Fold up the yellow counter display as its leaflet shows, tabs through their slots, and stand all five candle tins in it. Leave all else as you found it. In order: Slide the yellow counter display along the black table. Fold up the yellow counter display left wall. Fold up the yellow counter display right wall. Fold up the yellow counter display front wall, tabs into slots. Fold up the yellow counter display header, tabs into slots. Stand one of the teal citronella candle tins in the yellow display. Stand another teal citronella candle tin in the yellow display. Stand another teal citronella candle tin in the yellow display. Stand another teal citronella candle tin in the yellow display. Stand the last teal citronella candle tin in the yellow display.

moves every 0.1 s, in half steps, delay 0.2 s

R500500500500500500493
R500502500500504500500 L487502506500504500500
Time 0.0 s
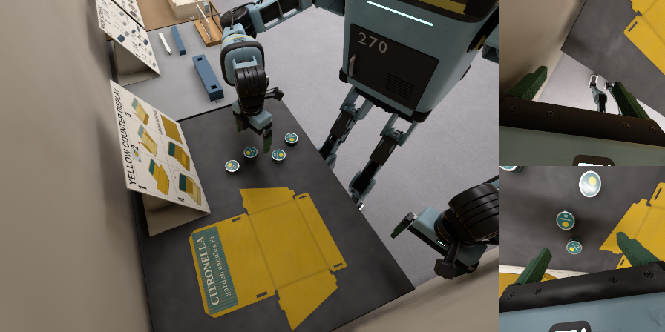C555 R495660383500600501567501426110e487612458 L589659294500600500433501574110e656632317

R502504499497508499478 L468506513500510500493e482490491
R501510497497516499500 L441510526502518499500e469476483
R501514497496526499476 L413514537503528501495e448464477
R500496500500494500500 L502502499500500500500
L500504500
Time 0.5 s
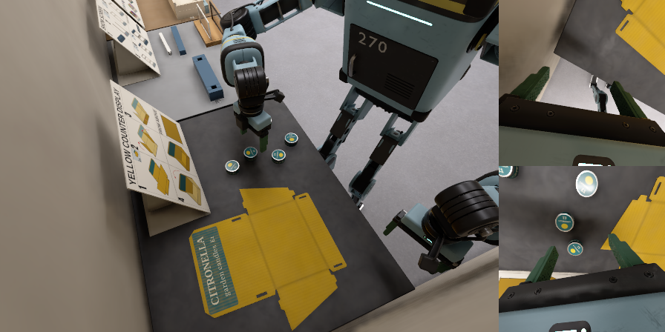C555 R495662383500600499560499420078e487613459 L585659296501600500437501577098e654631316

R500494500
hold
hold
hold
L492502503503502501500
L473510509505508503500
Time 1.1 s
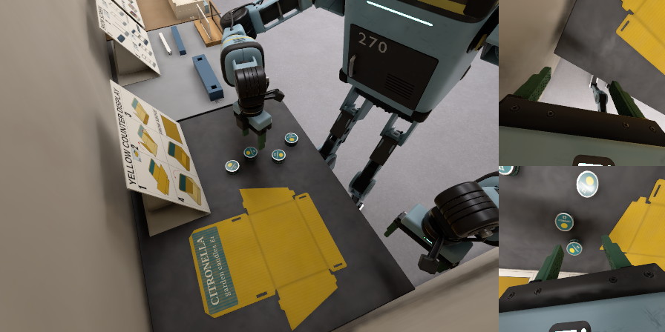C555 R496661383500600500564499423065e487613459 L585660296501600500437501578098e654631316

L451520516507514502500e462502500
L428526526509520503500e443500500
R498500501 L408530534512526504500e427500503
L393532546512530504500e412498508
L383530553510534505500e403490511
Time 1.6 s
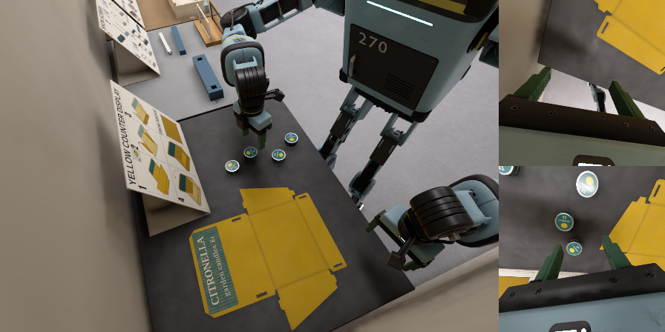C555 R496661383500600500564499423065e487613459 L573664300499600507447494585098e646632316

L378524557506538504500e397482515
L382520558501538504500e396474522
L390512555497538505500e401468526
L401506550495536504500e410464528
L414504541492530503500e420466526
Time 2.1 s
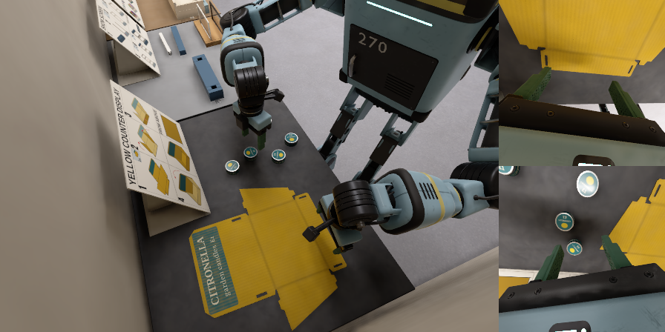C555 R495661383500600499564499423065e487613459 L542672314500599513478487597098e619628320

L430498531491524503500e437468525
L448494521491520503500e454472521
L466496513494514502500e469480514
L483500506
L494498502498502501500
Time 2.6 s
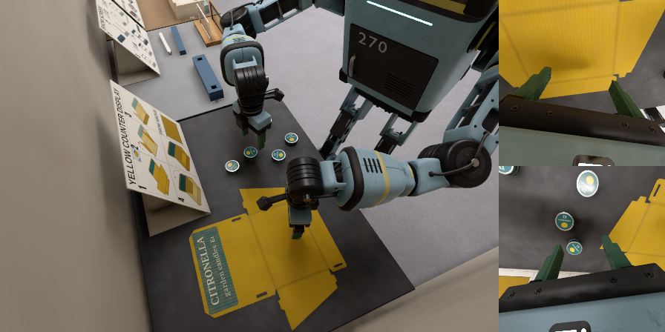C555 R495661383500600499564499423065e487613459 L522672323500600506502494600098e599619327

hold
hold
hold
B501499503
B505497513
B512494529
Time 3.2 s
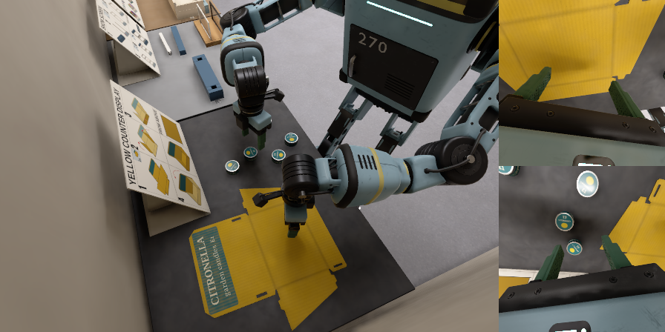C555 R495661383500600499564499423065e486613459 L521672323500600505504495600098e597618328

B519490545
B524487558
B528486565
B529485568
B527486565
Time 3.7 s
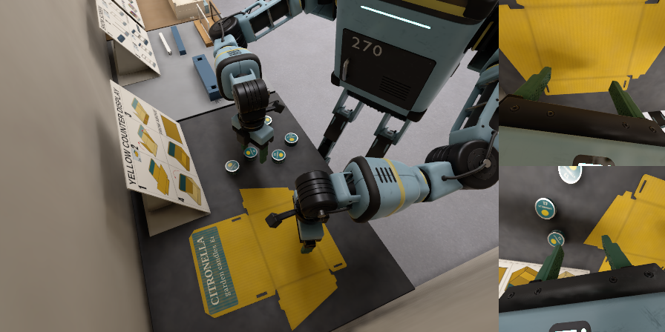C555 R496661367500600499573499432065e477613441 L528672311500600505491495599098e603618325

B524488557
B519490546
B512493531
L503498501 B505497514
hold
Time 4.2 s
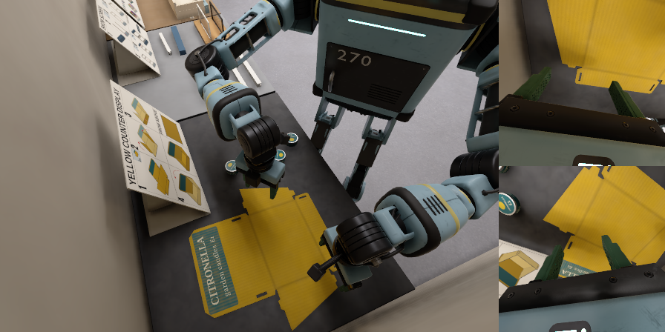C555 R501661336501600500587499451065e466613402 L546672289498600505468494595098e616618320

hold
hold
hold
hold
hold
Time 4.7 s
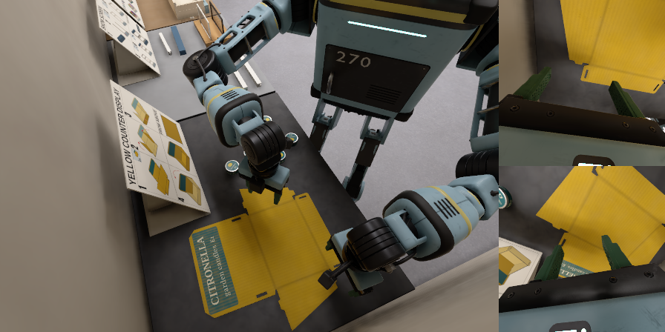C555 R502661335500600500588499452065e466613402 L548671288498600505467494594098e617618320

hold
R502506499499510498460 L500504500500500500482
R503516497497524497460 L498510501
R505528496494540496460 L496518499
R507536496492552494460 L496522499
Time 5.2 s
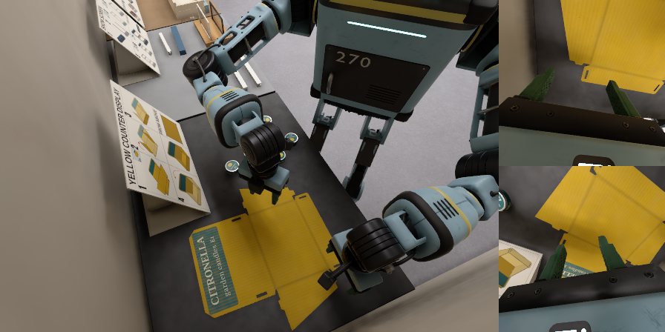C555 R502662334501600499585498447047e466613402 L547672288498600505467495594081e617618320

R509542495491560492500 L496526499
R508544493491560492500 L496528499
R508550493491554492500 L494526500
R507554496494544494500 L496524499
R503552497497528497500 L496518501
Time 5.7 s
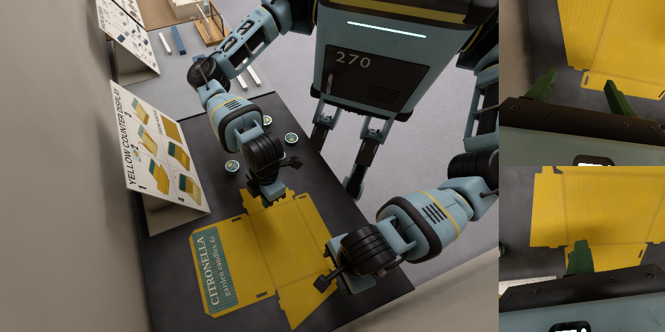C555 R504672333504599490549489413000e466621406 L546679288498600505467494594080e614620322

R501542497497512499500 L498512501
R500524500
L500502500
hold
hold
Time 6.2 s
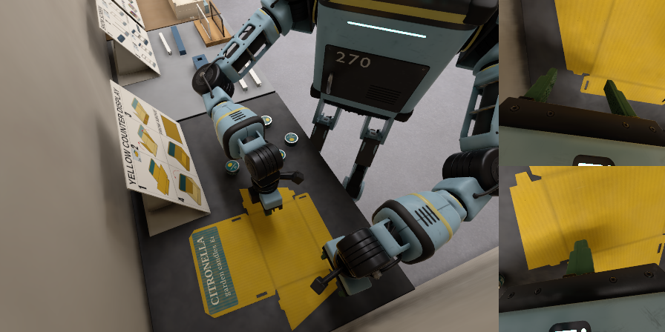C555 R504683332504599487532486406000e468627408 L546682288498600505467495594080e613621323

R497526499500502500500
R495550497
R497552499
R499536498
R500524500
R500516500
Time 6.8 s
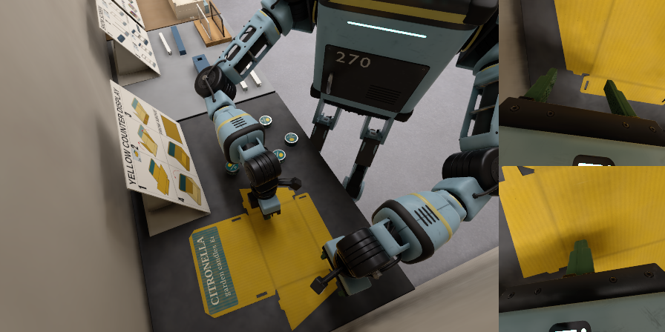C555 R504691332504599487532486406000e470630409 L546682288498600505467495594080e613621323

hold
hold
hold
hold
R508506506
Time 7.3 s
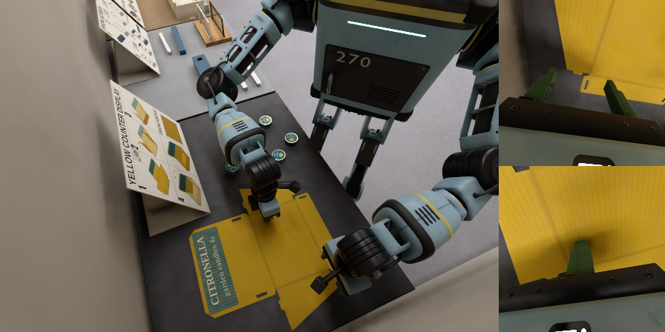C555 R504693332504599487532486406000e471631409 L546682288498600505467495594080e613621323

R520506515
R536508526
R547510535
R554510543
R557510544
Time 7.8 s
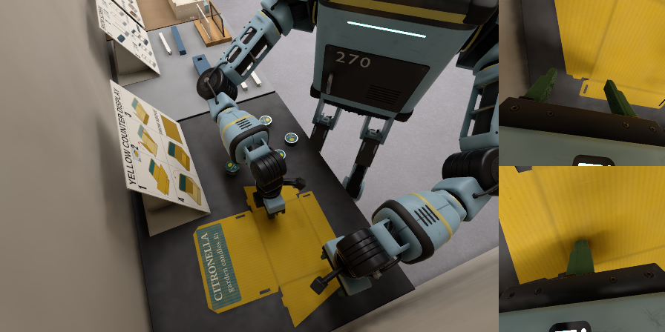C555 R510693336504599486532485406000e471632410 L546682288498600505467495594080e613621323

R556512543
R554512541
R543512534
R529512524
R518510515
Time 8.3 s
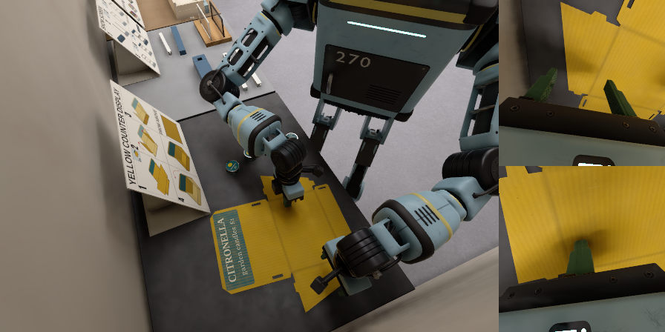C555 R522693345504599486532485406000e472636412 L546682288498600505467494594080e613621323

hold
R506510506
hold
L497502499500502500500
L489514493500506500500
L479526486500510500500
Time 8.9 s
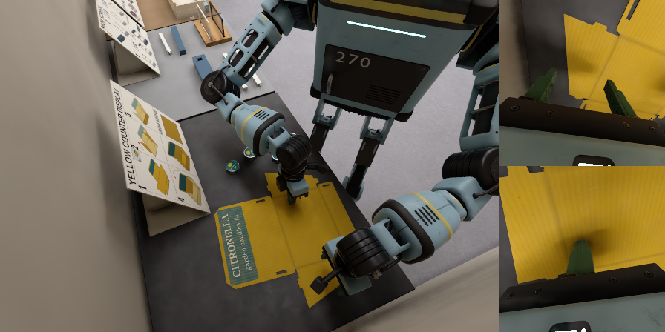C555 R524693346504599486532485406000e472636412 L546682288498600505467495594080e613621323

L472532484500510500500
L472532484500510500500
L480532490500508500500
L491532497
L498528501498502501500
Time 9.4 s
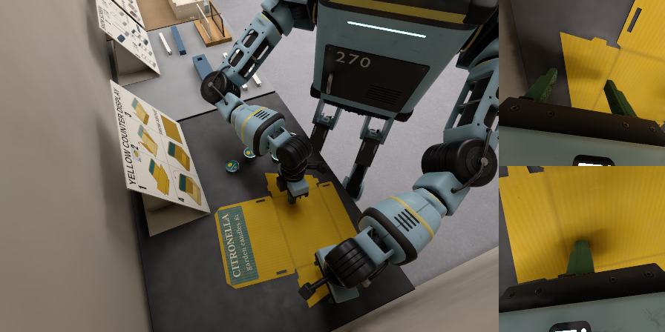C555 R524693347504599486532486406000e472636412 L540688285499600506474494596080e600618329

L499520503
L499514503
hold
hold
hold
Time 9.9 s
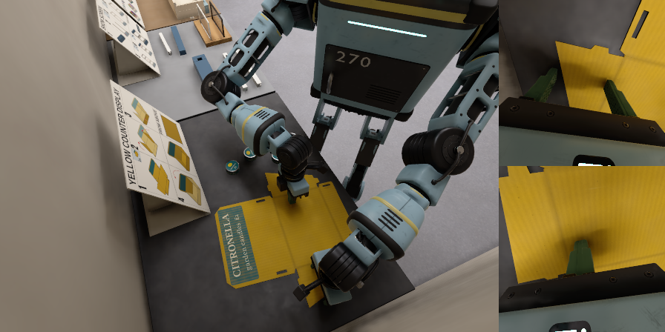C555 R524693347504599486532485406000e472636412 L539694285499600504476495597080e592616334

R502514499 L496506512
R503518497 L494502519
L496496518
L498492507
L497494497
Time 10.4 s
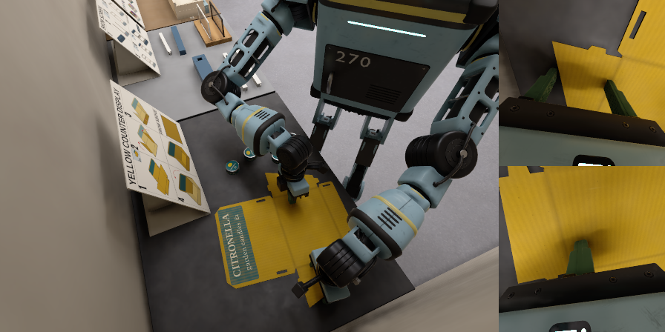C555 R524694347504599487532486406000e473636412 L539694286499600504476496597081e597620331

L500498487
L503504489
L503512495
L498510507
L495504516
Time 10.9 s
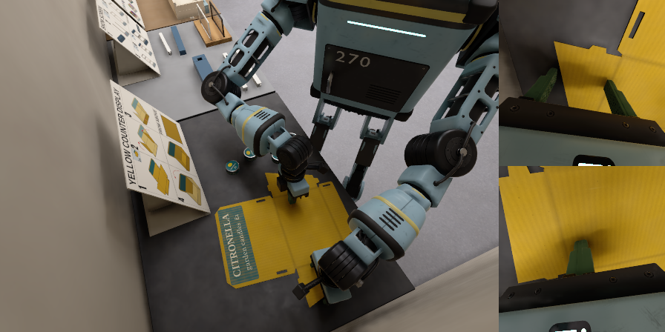C555 R524694347504599487532486406000e473636412 L539693285499600505477495597080e594617332

L496500514
L495494510504500501500
L495486510509500501500
L495478510511500503495
L495472510514502504500
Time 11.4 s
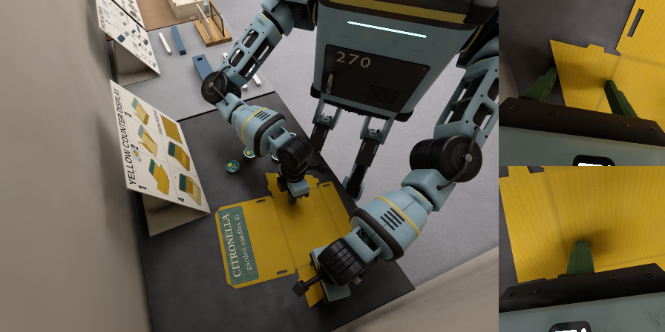C555 R524694347504599487532487406000e473636412 L539693287499600505476495597081e597619331

L496468512518502504491
L494464515521502506500
L492464520523502505490
L490466522520500504500
L488468527518502504492
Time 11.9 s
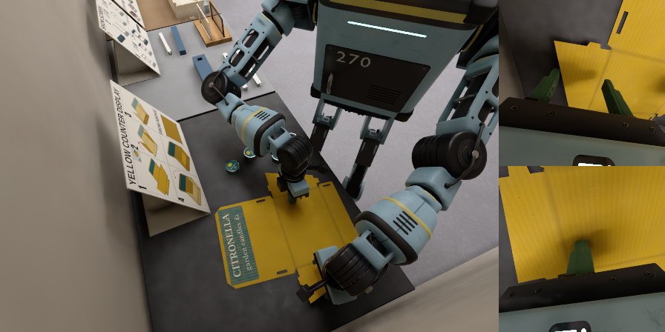C555 R524694347504599487532487406000e473636412 L539685287496599515476484596072e596615330

L490474528514502504500
L490478533509500501493
L490480539506500500500
L488480542505500503493e534520487
L490486546507500502500e527518491
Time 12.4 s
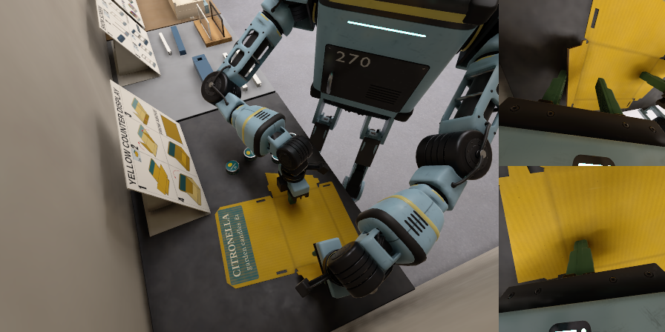C555 R524694347504599487532486406000e473636412 L537677295493596528477471593049e600616328

L490494547509500501500e516518499
L488506548e512524504
L488518546504500501500e511528507
L487530544
L490538539
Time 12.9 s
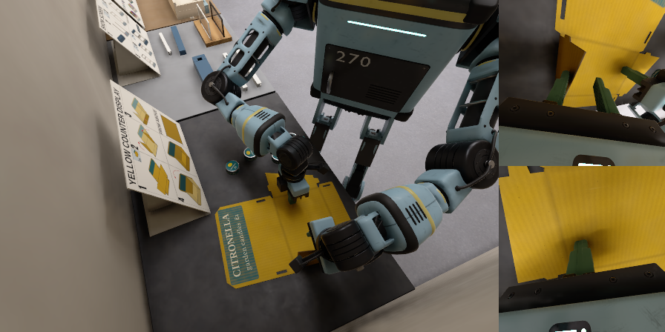C555 R524694347504599487532486406000e473636412 L534675307492594532477467592042e605622327

L492542526
L497548509
L501544496
L504538486
L502530487
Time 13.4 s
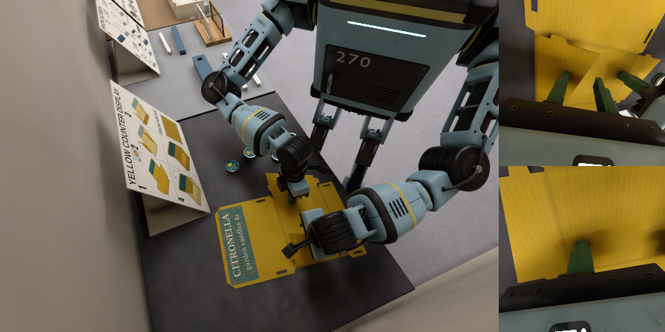C555 R524694347504599487532486406000e473636412 L532685315492594533478466591041e604627331

R501516497 L501524491
R499498498499504498500 L501518496
R496478499500510500516 L499516498
R493458511502514499500 L499514503
R494452527504512501540e487492511 L499514504
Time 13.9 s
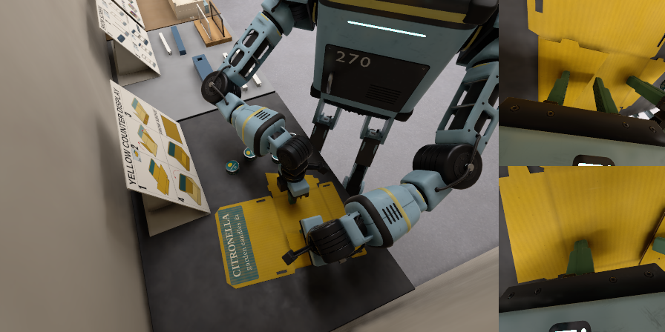C555 R524693347504599487530486406000e472636412 L532690313492594534478465591040e603627332

R498466545506508500529
R500482559507502502540
R502490565507500502527
R502494563507500502524
R501496548506500500500
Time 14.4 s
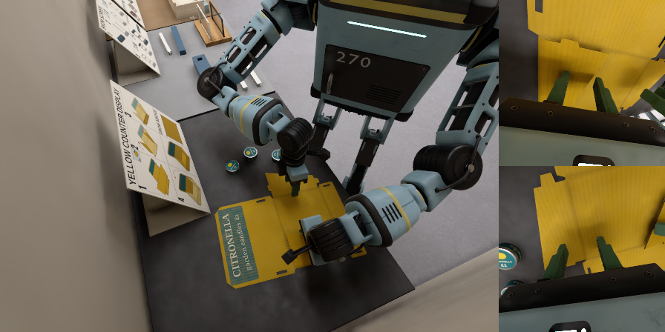C555 R524683357502600490523490403063e468634417 L532690313492594532477467592041e603628332

R502496531504500501500
R501498516
hold
R499502498502500499500
hold
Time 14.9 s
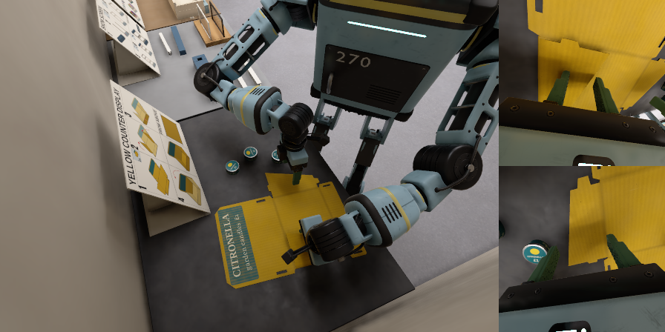C555 R525682367501600494523494403080e466634420 L532690313492594532477467592041e603628332

hold
hold
hold
R497502499
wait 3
R498532494
R496560493
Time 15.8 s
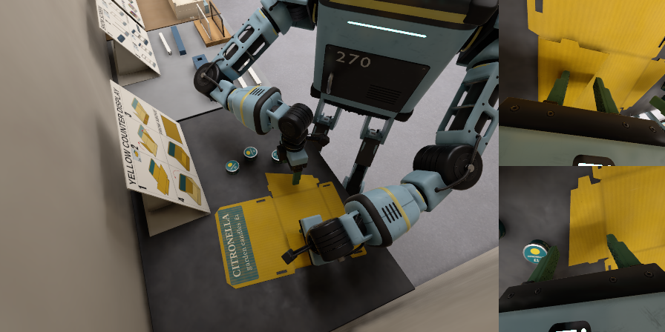C555 R524682367501600494523494403080e466634420 L532690313492594532477467592041e603628332

R496558493
R497538492
R500524494
R500514494
hold
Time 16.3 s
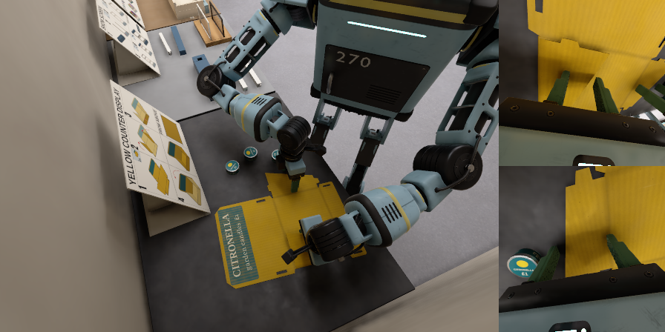C555 R524693366501600495523495403080e468638422 L532690313492594532477467592041e603628332

hold
R503506484
R505502475
R505498475
R501494489
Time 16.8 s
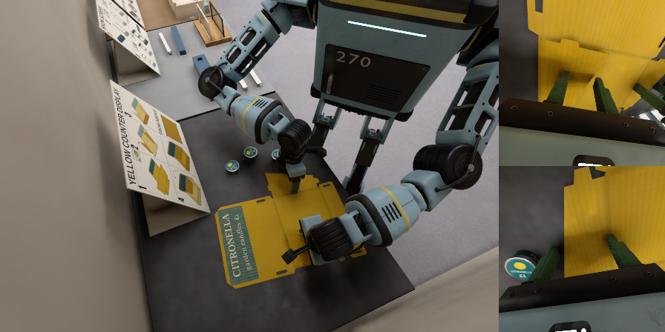C555 R524694365501600497523497403081e470638419 L532690313492594532477467592041e603628332

R498492501
R496496512
R496506512
R499512503
R502508487
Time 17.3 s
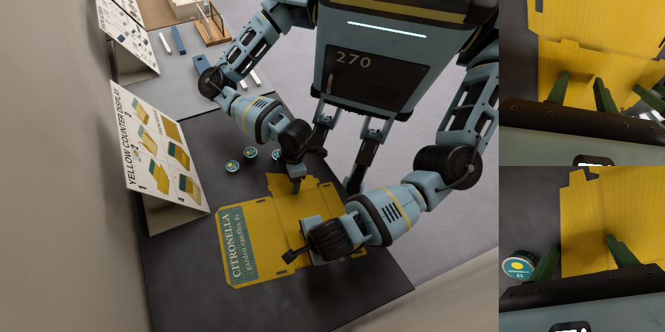C555 R524693365501600495523495403080e469638421 L532690313492594532477467592041e603628332

R504506480
R503502478496500499500
R501496483493500498500
R501488489491500497500
R501480489489500497495
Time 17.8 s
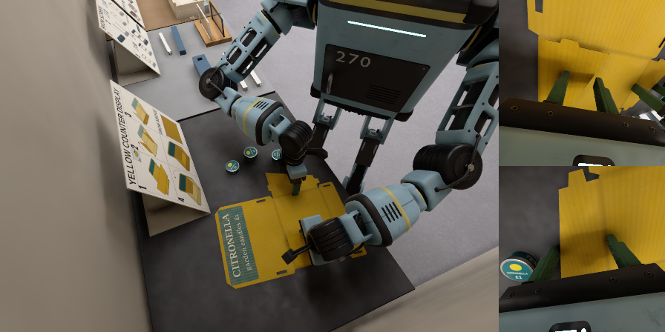C555 R525694364501600496523496403081e470638419 L532690313492594532477467592041e603627332

R501472491486500496500
R501466489482500496492
R501464489480500496500
R501464485479500494491 L499514511504500501497
R503466482482498496500 L499514511504500501497
